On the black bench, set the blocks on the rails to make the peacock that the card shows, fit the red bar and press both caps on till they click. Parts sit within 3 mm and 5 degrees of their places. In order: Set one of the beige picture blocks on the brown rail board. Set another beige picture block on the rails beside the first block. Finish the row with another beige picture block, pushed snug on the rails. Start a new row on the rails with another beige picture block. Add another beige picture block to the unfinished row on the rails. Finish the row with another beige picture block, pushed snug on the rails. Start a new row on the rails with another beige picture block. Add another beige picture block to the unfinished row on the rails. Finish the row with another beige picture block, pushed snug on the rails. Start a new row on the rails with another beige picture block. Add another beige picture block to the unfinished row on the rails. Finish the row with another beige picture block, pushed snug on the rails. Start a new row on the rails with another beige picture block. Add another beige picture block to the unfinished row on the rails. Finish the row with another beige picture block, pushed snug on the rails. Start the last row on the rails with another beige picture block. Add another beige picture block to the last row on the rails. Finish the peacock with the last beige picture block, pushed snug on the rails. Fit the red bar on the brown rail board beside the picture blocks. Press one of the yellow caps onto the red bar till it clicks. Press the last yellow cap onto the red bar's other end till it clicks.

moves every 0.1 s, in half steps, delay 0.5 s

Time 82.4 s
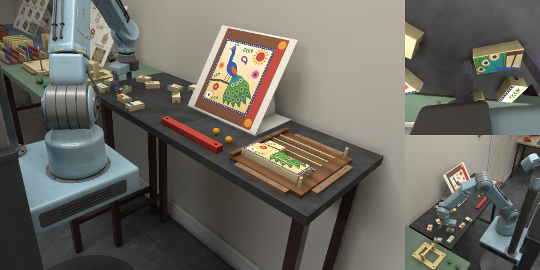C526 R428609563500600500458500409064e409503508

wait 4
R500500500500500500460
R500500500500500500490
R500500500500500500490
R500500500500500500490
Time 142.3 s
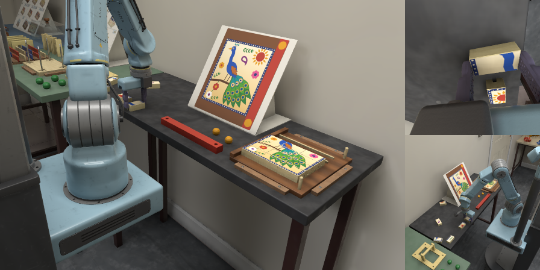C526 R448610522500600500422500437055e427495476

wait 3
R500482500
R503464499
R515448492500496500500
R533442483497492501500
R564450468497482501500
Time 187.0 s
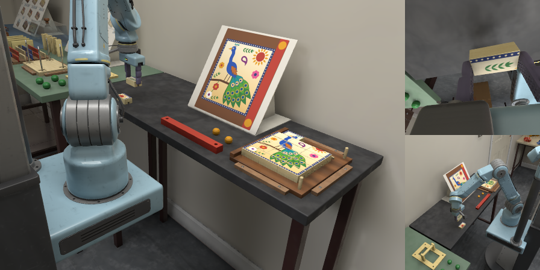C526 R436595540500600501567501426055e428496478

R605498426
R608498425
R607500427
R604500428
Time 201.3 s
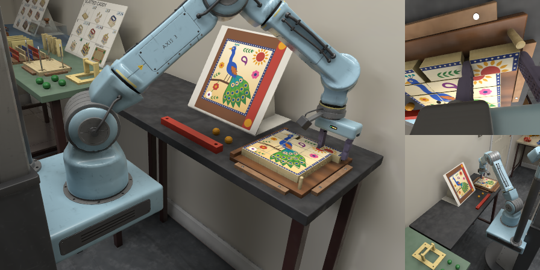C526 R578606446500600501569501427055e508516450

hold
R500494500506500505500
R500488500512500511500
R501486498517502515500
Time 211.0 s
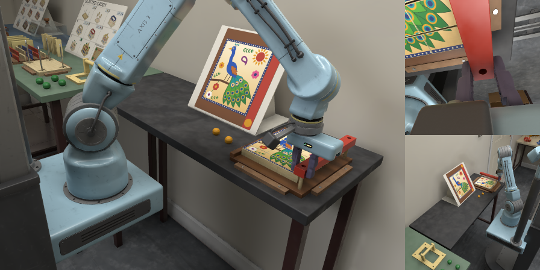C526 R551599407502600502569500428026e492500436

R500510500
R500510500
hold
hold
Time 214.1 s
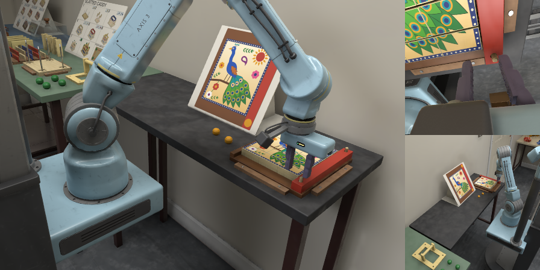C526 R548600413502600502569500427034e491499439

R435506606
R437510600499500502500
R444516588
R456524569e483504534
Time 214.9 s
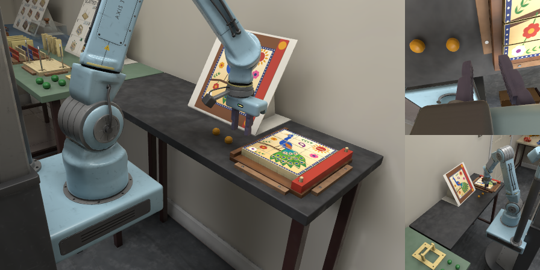C526 R520599456501600500569500427034e465489451

R500500500
hold
hold
hold
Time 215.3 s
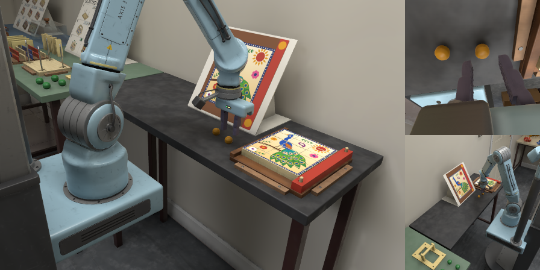C526 R515604464500600500569500427034e463491457

R501512498
R502524496
R501532498
R498532499
R498520499
R500506500
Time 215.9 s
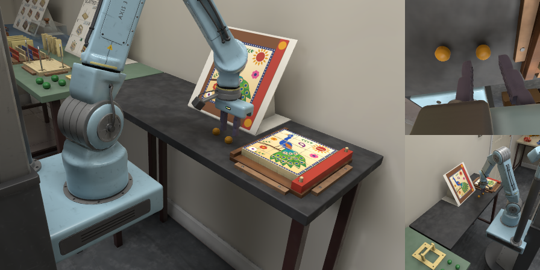C526 R515604464500600500569500427034e464491457

R500500500
R500500500500500500466
hold
hold
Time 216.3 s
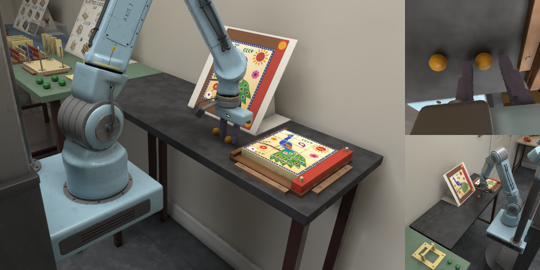C526 R515610464500600500569500427034e468493460

hold
hold
hold
hold
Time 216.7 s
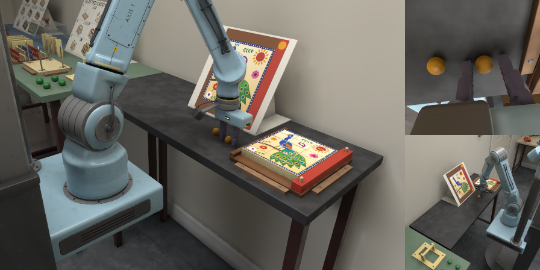C526 R515611464500600500569500427033e469494460

hold
R500484500
R503466499
R508446497
R522438496
R552440486
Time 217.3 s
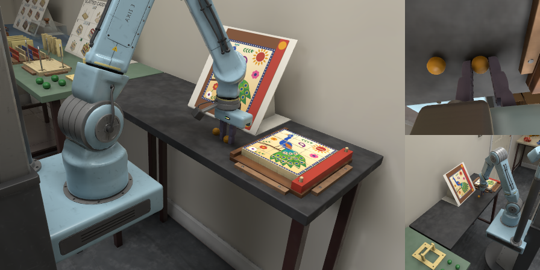C526 R515611464500600500569500427021e469494460

R583450478
R608468470
R617484468
R623494466e585544519
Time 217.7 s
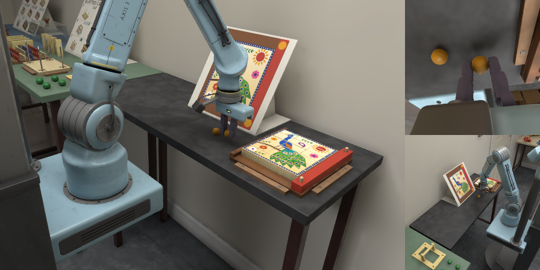C526 R516604464500600500569500427021e464491457

R626500465e589550514
R626502465503500499500e595554504
R621504465
R618504466
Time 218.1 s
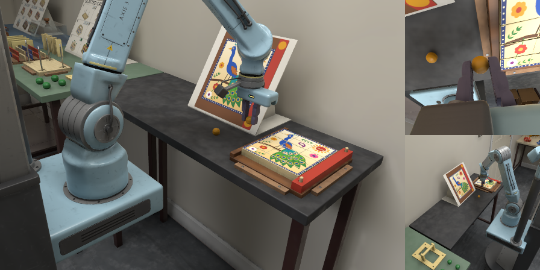C526 R532594459500600500569500427021e469492455

R617506470
R601506473
R581508478
R549512487
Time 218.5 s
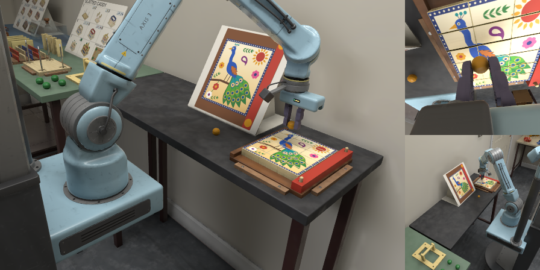C526 R559593452500600501569501428021e488503458

R526516493
R510510498
hold
hold
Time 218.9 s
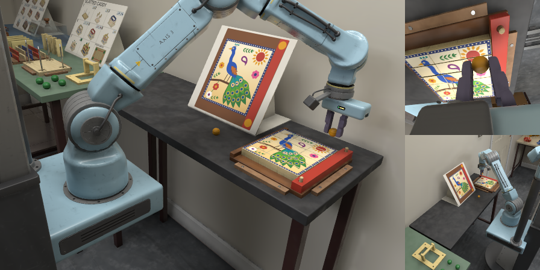C526 R583593445500600501569501428021e507516454

hold
R500512500
R500520500
R502520501
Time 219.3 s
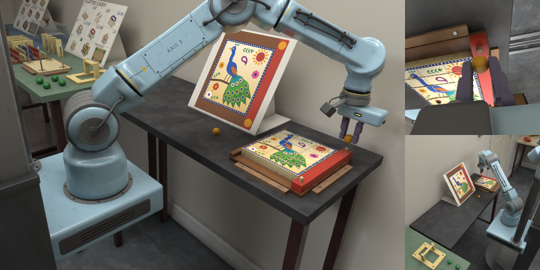C526 R590596443500600501569500427021e513522452

R502510501
R500508500
R498508499
R500508500
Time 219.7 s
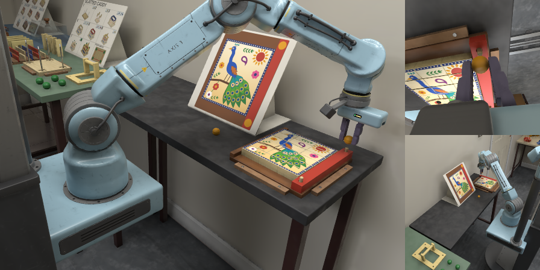C526 R590597443500600501569501427021e513523452

R500508500
hold
hold
hold
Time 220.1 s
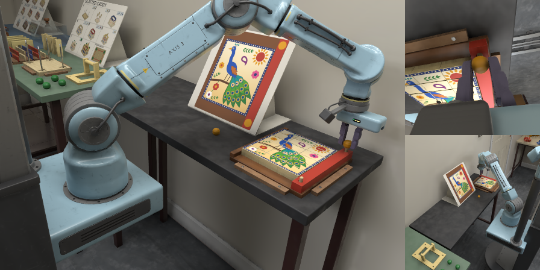C526 R590600443501600501569500427021e514524452

R500504500
R500508500
R499510502
R499510502
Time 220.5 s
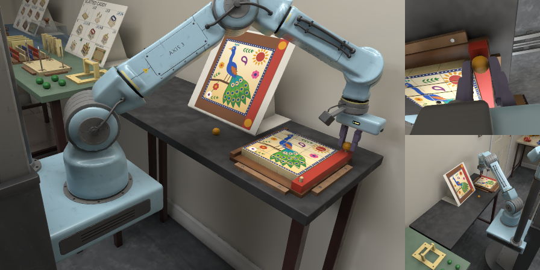C526 R590601443501600501569500427021e514524452

R499512502
R499514502501500503500
R499514502
hold
hold
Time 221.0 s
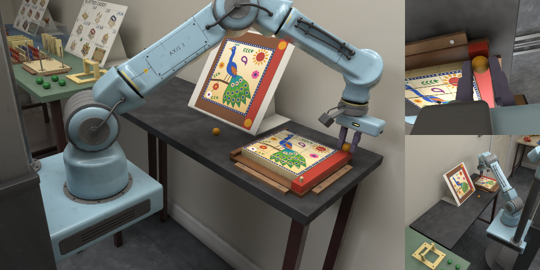C526 R590602443501600501569500427021e514525452

R499506502
R499500502
R499496502
R499494502
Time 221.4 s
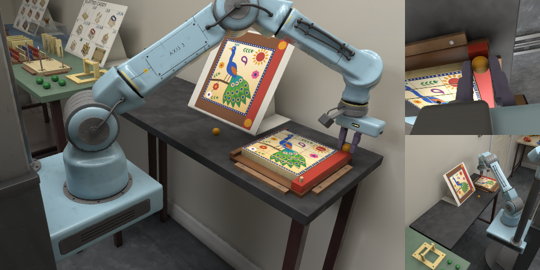C526 R590603443501600501569500427021e515525452

hold
hold
R499496502
R499500502500500500511
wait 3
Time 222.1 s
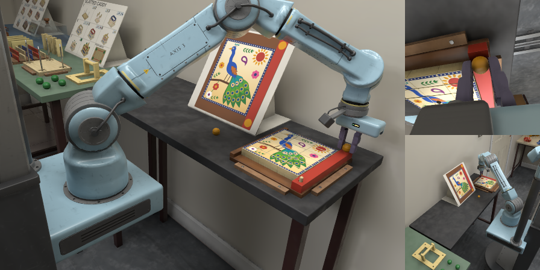C526 R590602443500600501569501427021e515525452

hold
hold
R499498502
R496496503
R496486503
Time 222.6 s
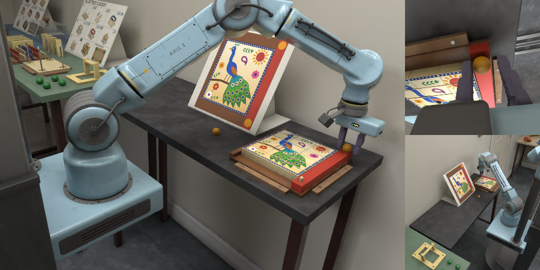C526 R590603443500600501569501427032e515525452

R497476501
R488476505e486486509
R474482511500500500503
R448490523500500500503
R422494530500500500503
R401496539
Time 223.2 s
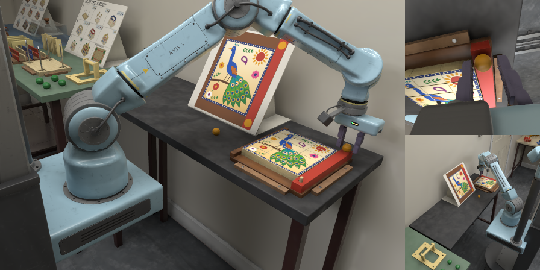C526 R590601444500600501569501427032e514524452

R392498544498498499500
R383498548
R381498549e410448522
R384498546
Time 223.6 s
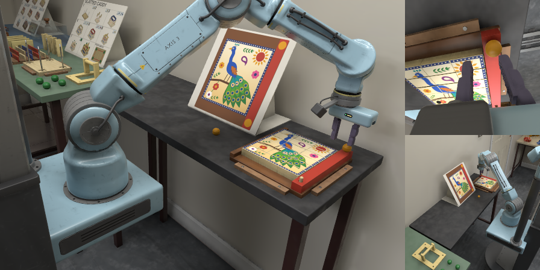C526 R584597446500600501569501427035e508518455

R384498546
R387498545
R387502545
R389506546
